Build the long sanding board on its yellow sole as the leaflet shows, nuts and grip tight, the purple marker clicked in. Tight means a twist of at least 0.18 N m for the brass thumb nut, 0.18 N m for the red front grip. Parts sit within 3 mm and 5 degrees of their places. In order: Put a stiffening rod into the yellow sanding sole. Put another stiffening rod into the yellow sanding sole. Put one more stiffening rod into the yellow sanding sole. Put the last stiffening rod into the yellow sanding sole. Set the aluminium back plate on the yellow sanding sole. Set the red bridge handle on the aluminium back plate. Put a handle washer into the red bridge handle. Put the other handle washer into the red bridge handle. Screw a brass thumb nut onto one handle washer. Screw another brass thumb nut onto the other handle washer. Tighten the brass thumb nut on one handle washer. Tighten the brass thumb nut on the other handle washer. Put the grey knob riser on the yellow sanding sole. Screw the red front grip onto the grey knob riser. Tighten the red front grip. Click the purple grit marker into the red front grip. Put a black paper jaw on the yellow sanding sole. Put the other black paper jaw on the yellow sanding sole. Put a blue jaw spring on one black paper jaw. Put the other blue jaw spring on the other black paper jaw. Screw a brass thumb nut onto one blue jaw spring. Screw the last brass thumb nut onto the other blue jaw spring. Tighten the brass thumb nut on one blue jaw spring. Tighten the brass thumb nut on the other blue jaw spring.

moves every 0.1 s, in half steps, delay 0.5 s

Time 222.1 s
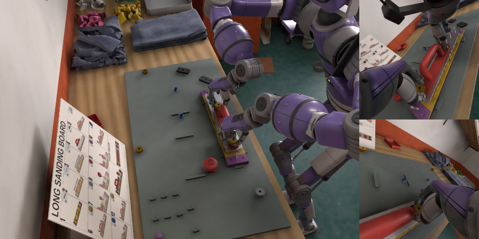C545 R521715484500600500418500557022t515527625i525563626m506564625r490542556e524638536 L531715439501600500595499467021t515471624i525435626m506435626r490458557e590639369

R500498500498396499500 L499500502496396498500e431504579
R500498500497434501500r500500501 L501500503496434498500e458490549
R498496499 Lr500500501
R501500498498496499500
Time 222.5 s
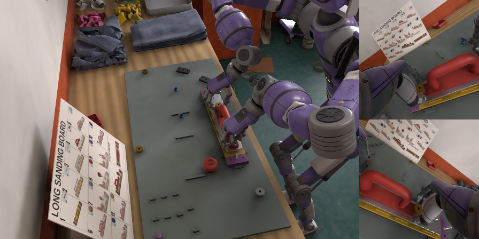C545 R521715484500600500402500482034t514522625i525571626m506570625r490541561e527632553 L531714439500600501590499544033t515476624i524428625m506429625r490459562e572644379

Rr500500501 L498498499500500500500
R500500500t500504500i500496500m500498501 Lt500499501i500503500m500503500
R500500500t500506500i500494500m500496501e500510509 Lt500497501i500505500m500505500
Ri500494500m500495500e499516506 Lt500496500i500505500m500505500
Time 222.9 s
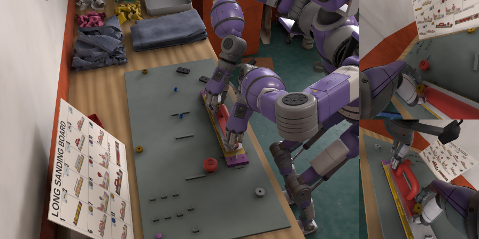C545 R522715484500600500435500424033t515523625i524571626m506570625r490540565e533630568 L530715439500600501541499591032t515477624i524429625m506429625r490459565e558644393

Rt500505500i500493500m500494500e500516509 Lt500494500i500505500m500505500
R498500499500502500500t500502500i500493500m500494500 L498500499500502500500t500494500i500505500m500505500
Rt500501500i500493500m500494500 Li500505500m500505500
R501498498500504500500t501505499i499497499m500498499 L498498499499504502500t500501500i500500499m500505500
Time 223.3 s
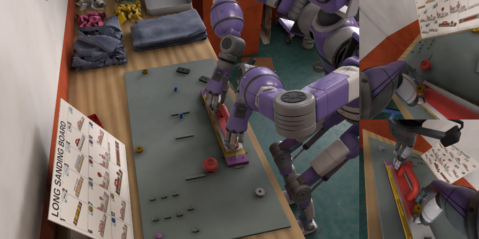C545 R522715484500600500437500423032t515523625i524570626m506570625r490540566e534630569 L530714439500600500540500592032t515477624i524430625m506430625r490460566e558644394

R500500500500508500500t501515496i498494497m500496497r500500498 L500500500500510500500t501491497i499503498m500503498r500500499
R502500501500520500500t502523493i498491496m500493496r500500497 L499500502500522500500t502483495i499506498m500506497r500500497
R500500500500556500500t503524492i498489496m500491496 L500500500500554500500i499507499e526486472
R498500499500590500500i498488496m499490496r500500497 L500500500500588500500m500506497r500500497
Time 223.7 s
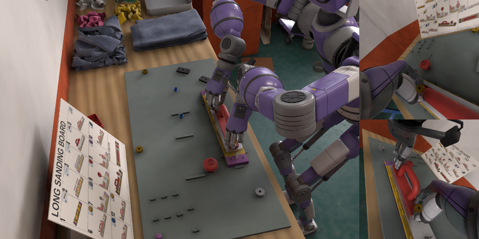C545 R522715484500600500436500423020t515528625i524563626m506564626r490540566e534633571 L530715439501600500540500592021t515472625i524436626m506436626r490460566e558644394

R498500499502606501500m499489496r500500497 L501500498502606501500t501483495i499508498m500508497r500500497e573474428
R498500499502608501500e465526398 L503500499502610501500t500481494i498510497m500509496
R500498500502612501500r500500497e472514388 L503500499500612500500t500479493i498510496r500500497
R500500500502612501500e480516399 L501500498500612500500i498511496r500500497
